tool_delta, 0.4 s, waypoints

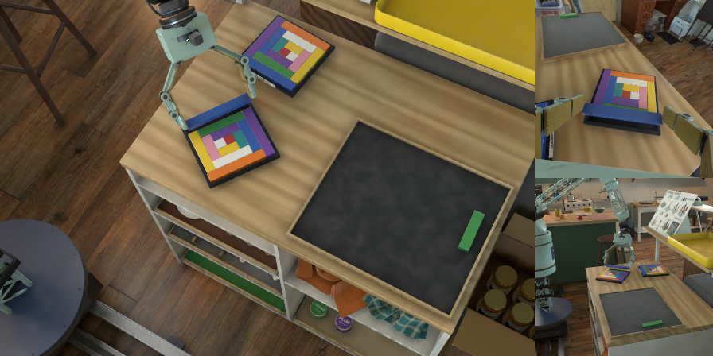R -232 1451 915, 30 75 -59, -90 1 -45, 173. Base. Camera 2293, -7 89 45, 100 8 0

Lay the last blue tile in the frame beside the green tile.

R491503496498499501494 B500500500
